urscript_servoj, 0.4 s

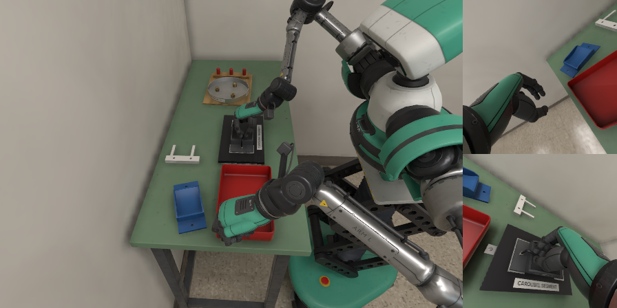R joints 136 35 -128 129 64 -71 111, 465 -100 74, 5 -2 -100, 97 -24 5, 0, tips 15 38 124, 24 53 125, 7 53 126, -10 43 56, -22 41 51. L joints 50 89 -24 125 77 -74 37, 464 332 169, 0 0 -100, -100 1 0, 21, tips 15 -29 124, 24 -65 125, 6 -64 125, -10 -40 66, -22 -39 60. Torso joints 211. Base. Camera 448 622 695, 6 -70 -71, -100 -7 -2
servoj([2.3795, 0.6078, -2.2302, 2.2470, 1.1100, -1.2319, 1.9452]) # right
rq_move(255) # right
set_thumb([0.015, 0.038, 0.124]) # right
set_index([0.024, 0.053, 0.125]) # right
set_middle([0.007, 0.053, 0.126]) # right
set_ring([-0.010, 0.043, 0.056]) # right
set_little([-0.022, 0.041, 0.051]) # right
servoj([0.8731, 1.5614, -0.4211, 2.1851, 1.3521, -1.2850, 0.6387]) # left
rq_move(199) # left
set_thumb([0.015, -0.029, 0.124]) # left
set_index([0.024, -0.065, 0.125]) # left
set_middle([0.006, -0.064, 0.125]) # left
set_ring([-0.010, -0.040, 0.066]) # left
set_little([-0.022, -0.039, 0.060]) # left
set_torso([0.211])
set_base([0.000, 0.000, 0.0000])

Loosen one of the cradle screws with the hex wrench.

servoj([2.2610, 0.9262, -2.1811, 2.1927, 1.1150, -0.7545, 1.0259]) # right
set_thumb([0.018, 0.054, 0.118]) # right
set_index([0.022, 0.046, 0.123]) # right
set_middle([0.006, 0.046, 0.121]) # right
servoj([0.8701, 1.5667, -0.4239, 2.1847, 1.3532, -1.2778, 0.6377]) # left
rq_move(200) # left
set_index([0.024, -0.064, 0.125]) # left
set_middle([0.006, -0.065, 0.125]) # left
set_base([0.000, 0.000, 0.0002])
